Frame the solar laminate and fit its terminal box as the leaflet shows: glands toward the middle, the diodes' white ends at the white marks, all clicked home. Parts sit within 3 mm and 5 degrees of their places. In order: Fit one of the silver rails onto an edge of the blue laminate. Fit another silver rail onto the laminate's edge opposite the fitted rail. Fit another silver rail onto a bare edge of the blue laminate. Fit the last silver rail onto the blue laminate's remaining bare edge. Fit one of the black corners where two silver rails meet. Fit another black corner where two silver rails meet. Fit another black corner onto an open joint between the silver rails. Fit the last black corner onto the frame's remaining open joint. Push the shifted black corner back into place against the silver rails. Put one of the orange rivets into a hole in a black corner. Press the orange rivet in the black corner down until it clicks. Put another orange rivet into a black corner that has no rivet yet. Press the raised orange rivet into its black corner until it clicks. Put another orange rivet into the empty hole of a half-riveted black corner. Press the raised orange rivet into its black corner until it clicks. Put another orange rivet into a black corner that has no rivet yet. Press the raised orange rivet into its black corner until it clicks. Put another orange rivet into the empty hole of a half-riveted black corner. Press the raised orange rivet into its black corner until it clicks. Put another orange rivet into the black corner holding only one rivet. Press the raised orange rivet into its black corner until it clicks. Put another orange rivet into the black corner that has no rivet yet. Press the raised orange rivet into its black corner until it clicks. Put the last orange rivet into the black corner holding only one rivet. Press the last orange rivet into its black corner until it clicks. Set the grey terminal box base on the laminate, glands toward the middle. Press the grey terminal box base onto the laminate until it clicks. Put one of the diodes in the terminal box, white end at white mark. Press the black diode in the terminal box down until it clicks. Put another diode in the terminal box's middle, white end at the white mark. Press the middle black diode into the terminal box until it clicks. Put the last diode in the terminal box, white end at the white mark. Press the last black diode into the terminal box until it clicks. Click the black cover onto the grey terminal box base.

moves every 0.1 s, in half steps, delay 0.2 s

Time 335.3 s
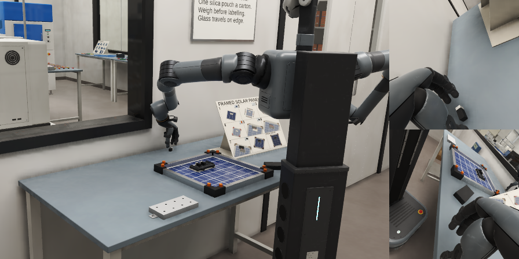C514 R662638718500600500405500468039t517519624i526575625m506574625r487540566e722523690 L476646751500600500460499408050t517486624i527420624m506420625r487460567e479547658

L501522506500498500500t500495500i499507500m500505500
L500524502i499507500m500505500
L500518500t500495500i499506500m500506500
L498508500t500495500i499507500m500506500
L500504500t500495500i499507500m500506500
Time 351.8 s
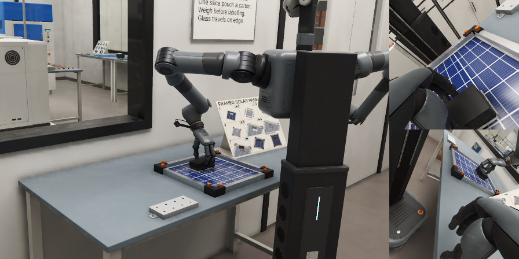C514 R662638718500600500405500468039t517519624i526575625m506574625r487540566e722523690 L515645686499600500430499572048t517487624i526423625m506423624r486457556e476535649

L500516498
L498520500
L498524498
L498524498500500500500t503466492m500516496
hold
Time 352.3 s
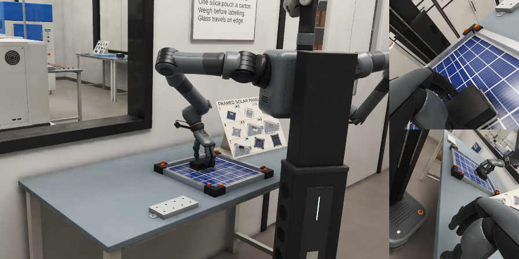C514 R662638718500600500405500468039t517519624i526575625m506574625r487540566e722523690 L515646686499600500430499572048t517487624i526423625m506423624r486457556e477535650

L496524500
hold
L496522500t502474495i499512498m500512497
L496514500t501491499i500504499m500504499
L496506500t500501500i500499500m500500501
L498500500t500501500i500499500m500499500
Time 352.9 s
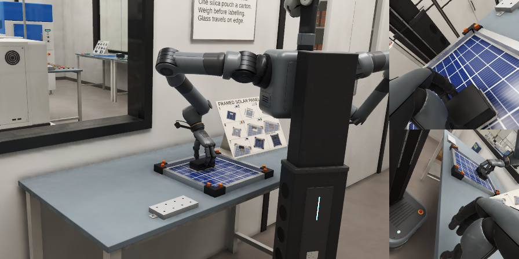C514 R662638718500600500405500468039t517519624i526575625m506574625r487540566e722523690 L515646686498600501430498572048t516487623i526423624m506423624r486457556e477536650

L498496500t500502500i500499500m500499500
L498492500t500502500i500498500m500498500
L500490500t501505500i500495500m500495500r500501502e500490500
L500480500t501508500i501488500m500489500r500501505e500486496
L500468500t501512500i501485500m500485500r500501505e501478494
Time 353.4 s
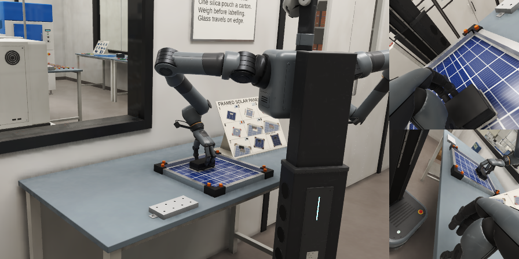C514 R662638718500600500405500468039t517519624i526575625m506574625r487540566e722523690 L515645686499600500430499572054t516490623i527420624m506420624r486457556e476535649

L500450500t500514500i501484500m500484500r500501505e500470484
L502432500t500515498i501489500m500484500r500501505
L500426498i501494500m500489500r500501505
L500432498i501495499
L500446500t500502500
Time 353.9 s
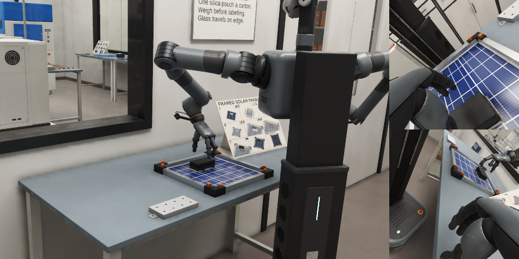C514 R662638718500600500405500468039t517519624i526575625m506574625r487540566e722523690 L515634686499600501430498572093t517508623i529399624m506399625r487459563e476528645

L500464500
L500482502
hold
hold
hold
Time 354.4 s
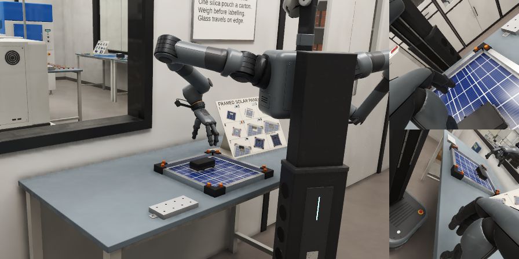C514 R662638718500600500405500468039t517519624i526575625m506574625r487540566e722523690 L515621686499600501430499572096t517513622i529394624m506393625r487459566e477522639

hold
hold
hold
hold
hold
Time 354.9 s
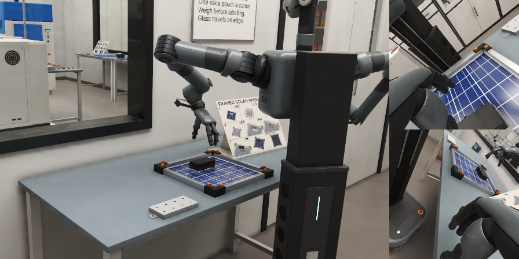C514 R662638718500600500405500468039t517519624i526575625m506574625r487540566e722523690 L515621686499600500430499572096t517513622i529394623m506393625r487459566e477522639

hold
hold
hold
hold
hold
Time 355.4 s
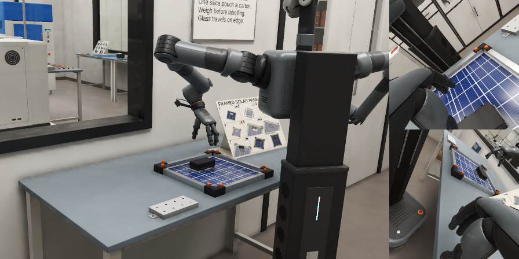C514 R662638718500600500405500468039t517519624i526575625m506574625r487540566e722523690 L515621686499600500430499572096t517513622i529394623m506393625r487459566e477522639

done
